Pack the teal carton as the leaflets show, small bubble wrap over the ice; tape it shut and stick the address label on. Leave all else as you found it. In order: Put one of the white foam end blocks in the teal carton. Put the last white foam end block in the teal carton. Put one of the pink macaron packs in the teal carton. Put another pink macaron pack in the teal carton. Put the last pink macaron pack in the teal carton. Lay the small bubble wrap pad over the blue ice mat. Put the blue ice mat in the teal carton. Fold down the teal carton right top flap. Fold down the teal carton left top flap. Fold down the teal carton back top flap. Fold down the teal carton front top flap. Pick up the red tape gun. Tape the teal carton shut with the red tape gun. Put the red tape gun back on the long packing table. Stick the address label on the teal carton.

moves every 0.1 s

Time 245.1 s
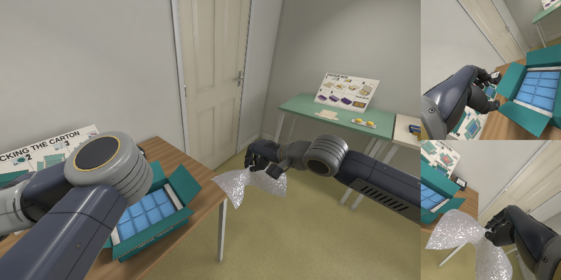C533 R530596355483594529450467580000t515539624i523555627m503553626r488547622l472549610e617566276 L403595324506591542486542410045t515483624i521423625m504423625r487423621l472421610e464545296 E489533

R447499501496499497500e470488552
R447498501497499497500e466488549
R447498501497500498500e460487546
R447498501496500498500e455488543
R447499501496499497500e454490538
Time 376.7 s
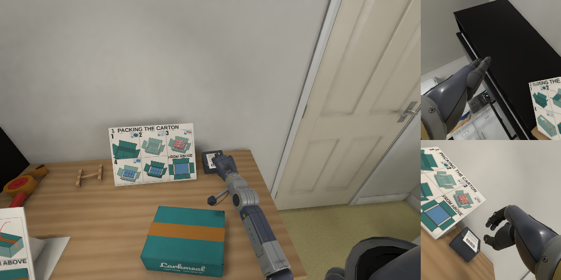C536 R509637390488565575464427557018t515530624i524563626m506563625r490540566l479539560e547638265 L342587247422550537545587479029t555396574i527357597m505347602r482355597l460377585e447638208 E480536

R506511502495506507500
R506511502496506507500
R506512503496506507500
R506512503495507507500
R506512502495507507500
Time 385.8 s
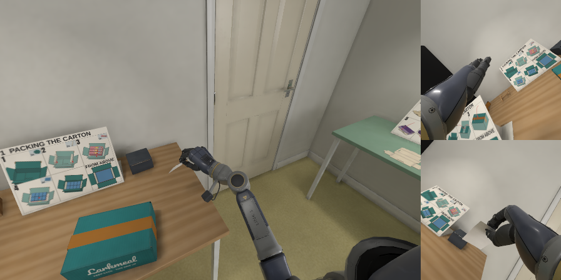C536 R476617375437558551455419537000t515544622i522553624m506552623r490543556l478542551e546636274 L360613265458570558524571433029t555396574i527357597m505347602r482355597l460377585e447637201 E480536

R465500462500481500500 L515522515493516497500
R465499462500481500500 L515522515493517497500
R465499462500480500500 L515522515493517498500
R465500463500481501500 L515522515493516498500
R465500463500481501500 L515522515493516498500
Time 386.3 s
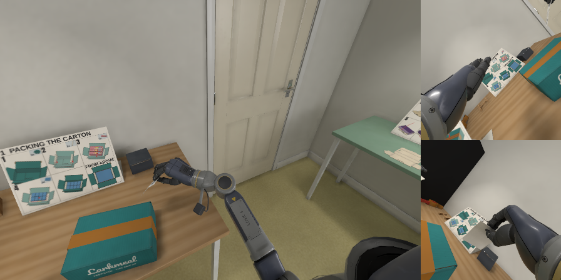C536 R453617352422558523445418517000t515543622i522552624m506552623r490543556l478542551e544635276 L369627274482580557502559419029t555396574i527357597m505347602r482355597l460377585e437632190 E480536

R466502463500481500500 L515522516493516497500
R466505463500481500500 L515522516493516497500
R466510463500481500500 L515522516493516498500
R466514464500481501500 L515522516493516498500
R468518466500482501500 L515522516493516498500
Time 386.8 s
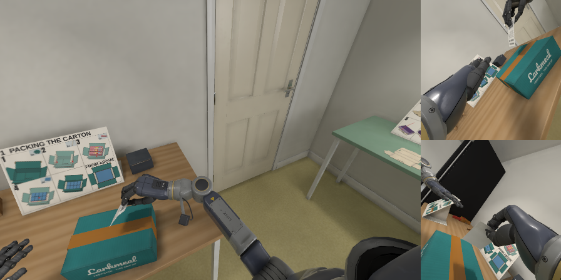C536 R434621331418558494443418496000t515543622i522552624m506552623r490543556l478542551e539632283 L378640283502588548478547415029t555396574i527357597m505347602r482355597l460377585e422627187 E480536

R471520469500484500500 L515521516493516498500
R478517476500488500500 L515521515493515498500
R486512484500492500500 L514519514494514498500
R494506491500496500500 L512514511495511498500
R500501497 L508509508497507499500
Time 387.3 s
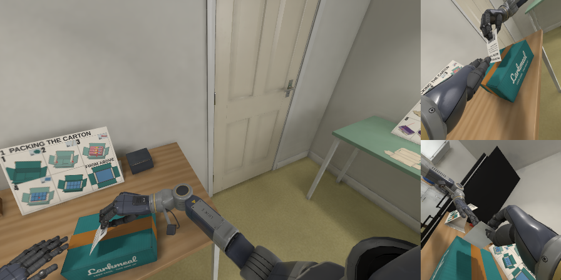C536 R423629319421558478445418485000t515543622i522552624m506552623r490543556l478542551e534629287 L386651291517592534457538418029t555396574i527357597m505347602r482355597l460377585e408622192 E480536

L505504503499503500500
hold
hold
hold
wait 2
L502499500
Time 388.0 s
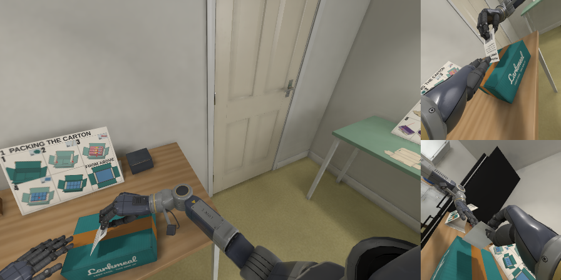C536 R423630319421558478444418485000t515543622i522552624m506552623r490543556l478542551e533629287 L386652291518593533455538419029t555396574i527357597m505347602r482355597l460377585e406622193 E480536

R502500499m498482487 L503499501
hold
hold
R502499500
hold
R501504500
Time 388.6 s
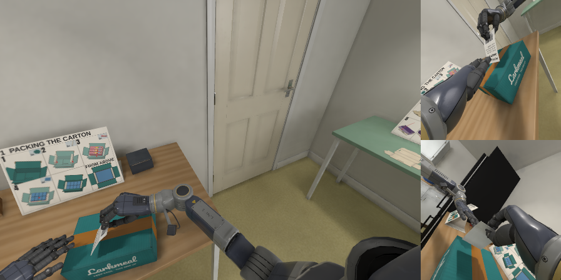C536 R423630319421558478444418485000t515543622i522552624m506552623r490543556l478542551e534629287 L387652292518593533455538419029t555396574i527357597m505347602r482355597l460377585e406622193 E480536

R501515500
R501525500
R502530500
R504530501 L505501501
R506528501 L512506503
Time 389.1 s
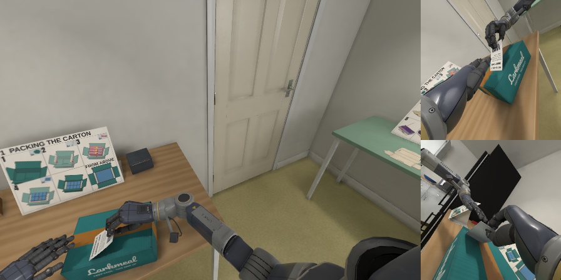C536 R423641319421557478445418485000t515543622i522552624m506552623r490543556l478542551e533630286 L387652292518593533455538419029t555396574i527357597m505347602r482355597l460377585e407622193 E480536

R506524501 L518509505
R507520501 L521511506
R506514501 L522512507e513510505
L522512507500501500500e514510506
L521511506
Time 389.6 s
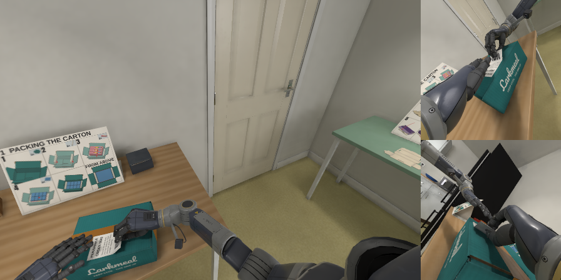C536 R426652320421557478445418485000t515543622i522552624m506552623r490543556l478542551e532630286 L398659296518593533455538419029t555396574i527357597m505347602r482355597l460377585e414627195 E480536

R502499500 L519510505
L514507504
Rm498481486
L502500500
hold
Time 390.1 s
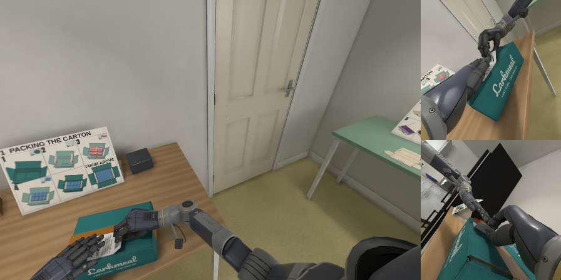C536 R426652320421557478445418485000t515543622i522552624m506552623r490543556l478542551e532630286 L403662298519593533454538419029t555396574i527357597m505347602r482355597l460377585e417629196 E480536

hold
L501508498
L500516497
L500519497
L499519497
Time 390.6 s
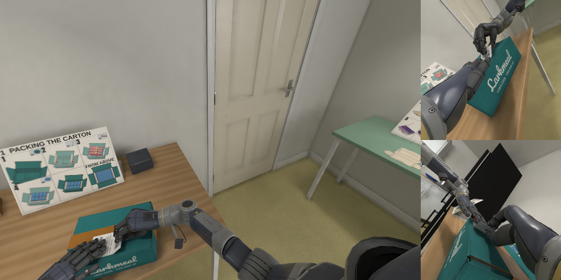C536 R426652320421558478445418485000t515543622i522552624m506552623r490543556l478542551e532630286 L403668297519593533454538419029t555396574i527357596m505347602r482355597l460377585e419630196 E480536

L499518497
L499517497
L500514497i499504505m499503505
L500511498m499505507
Li500507509
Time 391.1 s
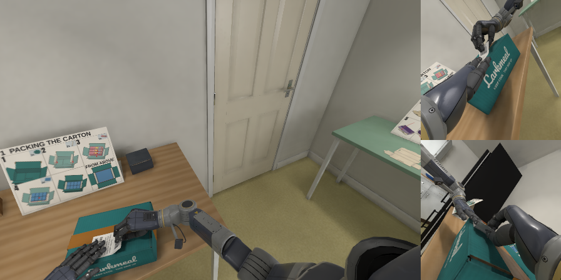C536 R425653320421558478445418485000t515543622i522552624m506552623r490543556l478542551e531630287 L402673297520591537455542421034t555396574i527351590m504341595r482351592l460375582e421631197 E480536

Li500508510m500508510l500503504
Rt500520491i498485493m499485490 Li500508511m500509510r501505507l500504505
R501498500t500507498i500495498m500495497 Li500509512m500509511r501506507
R500496500t500499500i498501500m500501500 Lm500509511r501507508l500503504
R499496499t500499499i497503500m500503500 Li500510512r501508509l500503504
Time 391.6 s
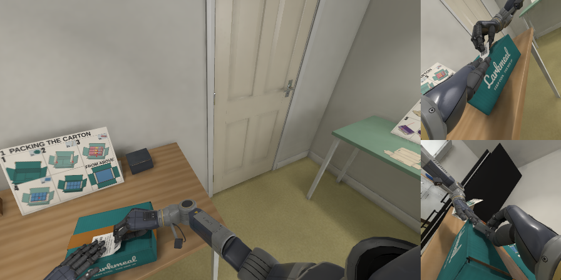C536 R425652320421557478445418485000t515541623i524553624m506552623r490543556l478542551e531630287 L402672297520590538455543421033t555396574i527352592m504343597r482352594l460376584e421631197 E480536

R498496500t500498499i499504500m500504500 Li500510512m500511512l500502503
R498496500t500497499i500505500m500505500 Li500511512l501503503
R499496499t500487501i500513501m500513502r500498504l501498503 Li500511512m500511512r501508509l501503503
R499497499t499481501i501515501m500515502l500499503 Li500511512m500511512r501508509l501504503
R499497499t500481501i501512501m500512502r500498507l500498505 Li500511512m500511512r501508509l500502502
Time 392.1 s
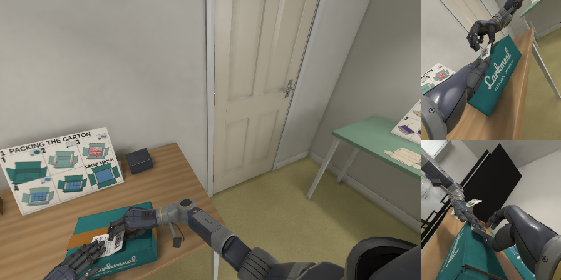C536 R424650320421557478445418485028t515525624i523568625m506568625r490541559l478541554e531630287 L402672297520590538455543422031t555396574i527354594m504345600r482354597l460378587e420631197 E480536

R498497499t500485500r500500504l500499503 Lm500511511
R498498500t500489500m500503500r500500504 Lr501508508
R498499499t499491500i500501500r500500502l501500502 Li499511511m499511511l500501500
R499499499r500500502 Li499512512m499512511l500500499
R499500499t499494501r500500502 Li500511511l500499498
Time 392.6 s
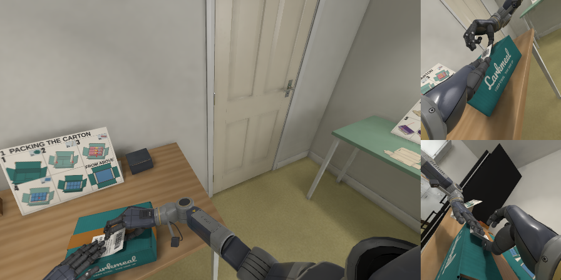C536 R423648320421557478445418485040t515517623i523572625m506572625r490541565l479540558e530629287 L402672298520590539455544422030t555396574i527355595m504346601r482355597l460379587e421631197 E480536

R500500500t499494501i500502500m500502501l500500502 Li500512512m500512511l500498497
R505500501r500499501 Lm500512512l500498495
R510501502t499495501 Lm500511511l500497495
R514500504t499495501 Li500513512m500511512l500497495
R518498506t500490500i500505500m500504500 Li499514513m500513513l500500501
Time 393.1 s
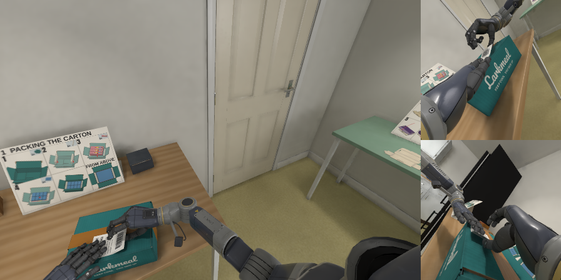C536 R426649320421557478445418484039t514520625i524574625m506574626r490540566l479539560e533630286 L403672298521590538455544422031t555396574i528355594m505345600r483354596l460375582e422631197 E480536

R521497507t500486500m500505500 Li499514514
R523496506t500487499i500504500 Lm499514514
R524492506501500497500t500490499 Lr501508509
R528486508501500496500e513505494 Li500515514
R531481509501500496500t501500500e512504494
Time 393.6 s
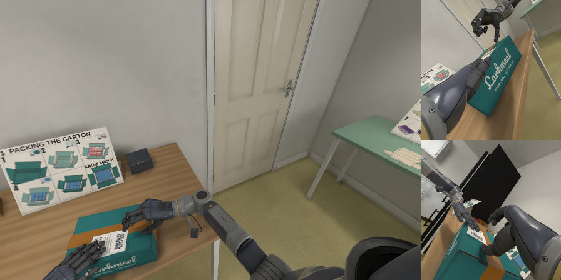C536 R440644325423560479442420484058t515506624i524579625m506579626r490540566l479539560e539632284 L402671297521590539456544422030t555396574i527355595m504346601r482355597l460377585e421631197 E480536

R531479508501499495500t500507501 Lm500514514r502507508
R524483507501499496500t500508501 Li499515514r502508508
R516489505 Lr502509508
R507494502500500499500 Li499515514r502509509
Lm500513513r501507507
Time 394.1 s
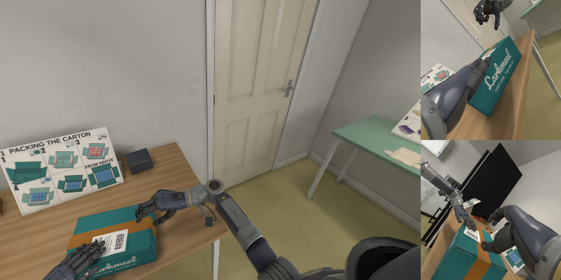C536 R449637328426564480438423483050t515514625i524579625m506579626r490540566l479539560e543633283 L402671297521590539456544422030t555396574i527356596m504346602r482356598l460377585e420631197 E480536

R499500499 Li499515515
Li499516515m500513512
L498513496m500512512
Li499515514m500512512
R498500499 Li499516514m500513512
R497500499 Lr502507506
hold
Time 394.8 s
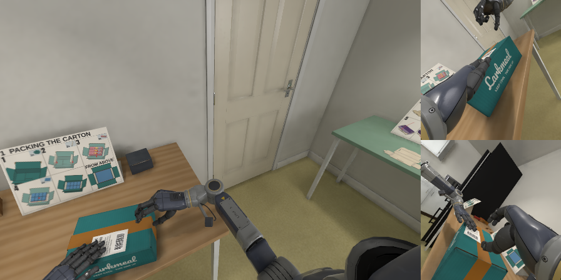C536 R449637327426564479438423483050t515514625i524579625m506579626r490540566l479539560e543633283 L402671297521590539456544422029t555396574i527356596m504347602r482356598l460377585e420631197 E480536

Lr502506506
Lr501508507
Li499516515
L502513497r501507507
L511513500
L519513503
L526513506r503507507
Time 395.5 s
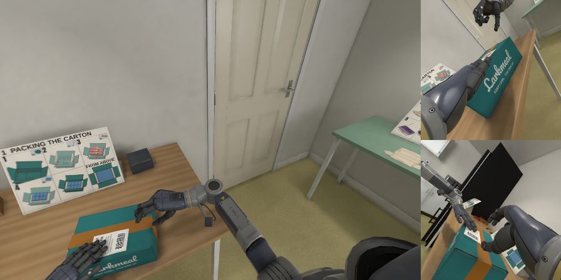C536 R449637328426564479438423483050t515514625i524579625m506579626r490540566l479539560e543633283 L404671298521589540457545421028t555396574i524357598m502348603r481357599l460377585e424632198 E480536

L532513509i503515513r503506506
L534512509i504514512
R506497503500500499500t500492500i500509500m500509500 L532506508m505510509r503504505
R512491504501500498500t500485500i500515500m500515500 L526496505i505512510m506509508
R519485505501500497500 L517486501m506507506r502502502
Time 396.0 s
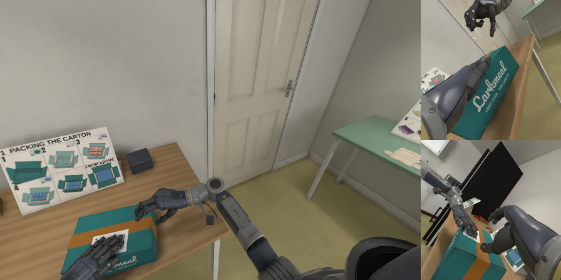C536 R451636328427565480437424483066t515507625i524588626m506588626r490540566l479539560e544633283 L417669302521590538458543421023t555396574i523363603m503353608r484360603l460377585e431634197 E480536

R526480506501500495500m500507499 L506475498i506510508m504504504r501501501
R526480506501499495500 L492467494i504505504m502498499r498494494
R520485504501499497500i500501500 L477464491i500494496m498492493r498494494
R511491502501500498500 L468466489i498489491m497491491r498495495
R504496500 L464467489i497490491
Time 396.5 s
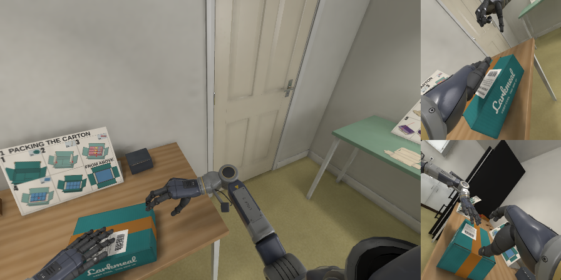C536 R462627331432571481432429481080t515499625i524594626m506594625r490540566l479539560e547632284 L410653299518593533454538419023t555396574i528365606m505350605r483355598l460377585e420630196 E480536

R501499499 L464468489i499492492
L466470490i500494494r500499498
L473475491
L481482493
L489489496r500499498
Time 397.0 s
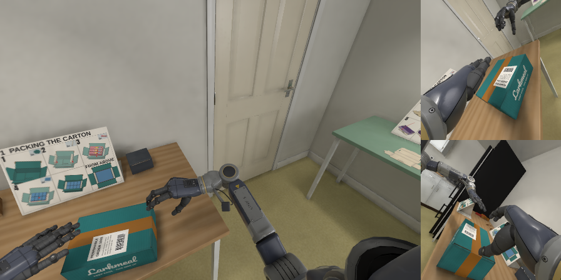C536 R463627331432571481432429481081t515499625i524594626m506594625r490540566l479539560e548632284 L394638294519593533454538419029t555396574i527356597m504347602r483356599l460377585e406622194 E480536

L496495498
L500499499
hold
Lr500497497
hold
Lr500497496
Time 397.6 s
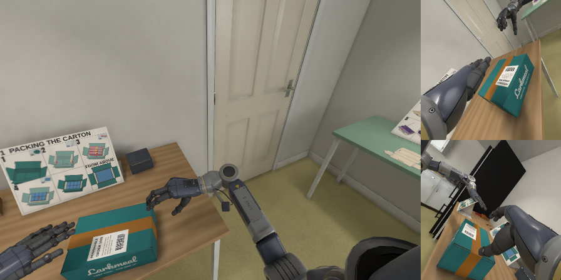C536 R463627331432571481432429481081t515499625i524594626m506594625r490540566l479539560e548632284 L392637294519593533454538419029t555396574i527356597m504347602r483356599l460377585e404621194 E480536

R502499499 Lr500498497
R503499499 Lr500500499
Lr500501501
hold
hold
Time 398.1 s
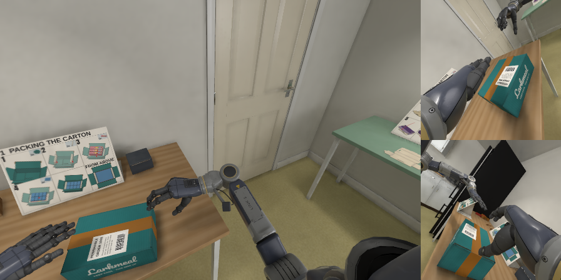C536 R463627331432571481432429481081t515499625i524594626m506594625r490540566l479539560e548632284 L392637294519593533454538419029t555396574i527356597m504347602r483355597l460377585e404621194 E480536

R510497499t500491499i500509499m500510500 L493497495
R520494498t500489498i500511499m500512500 L484494490
R528491498 L474490485
R532490498i500503499 L468488482
R528491498 L466488481
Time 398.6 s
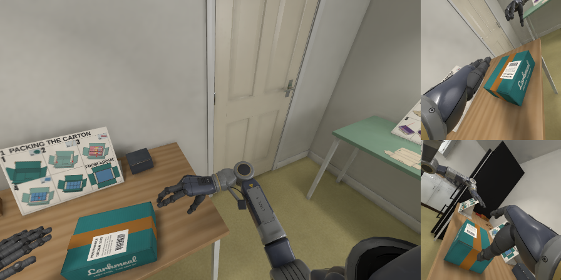C536 R474624330432571481432429481096t515488623i524605624m506606625r490540566l479539560e551633282 L382634289519593533454538419029t555396574i527356597m504347602r483355598l460377585e400617192 E480536

R520494499 L468489483
R510497499 L475491487
L484494491
L493497495
L499498498
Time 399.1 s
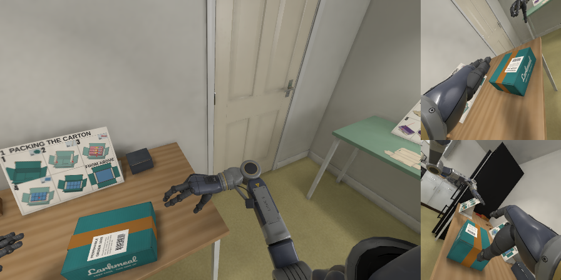C536 R479622330432571481432429481096t515488623i523602626m506606625r490540566l479539560e552633281 L370630283519593533454538419029t555396574i527356597m504347602r483355598l460377585e395611192 E480536

hold
hold
hold
hold
hold
